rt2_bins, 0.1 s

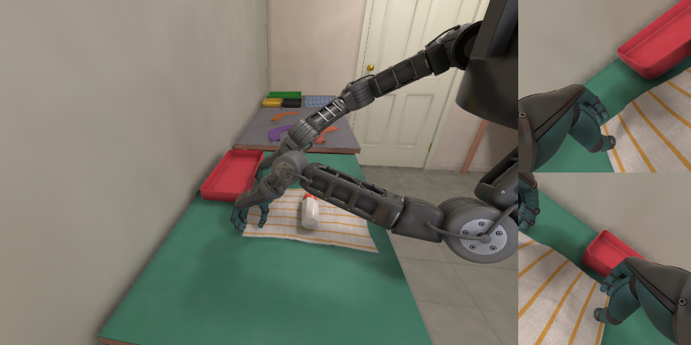R 622 -15 30, 0 0 -100, 100 -1 0, 32, tips 15 24 124, 21 70 125, 4 71 125, -12 71 122. L 642 195 31, 0 0 -100, -100 0 0, 32, tips 15 -23 124, 21 -70 125, 4 -70 125, -12 -71 122. Camera 508 703 487, 18 -86 -48, -98 -19 -4

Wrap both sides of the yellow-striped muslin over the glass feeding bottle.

0 128 128 124 128 128 128 171 128 128 128 128 128 128 128 128 128 128 128 128 127 128 125 128 128 128 171 128 128 128 128 128 128 128 128 128 128 128 128
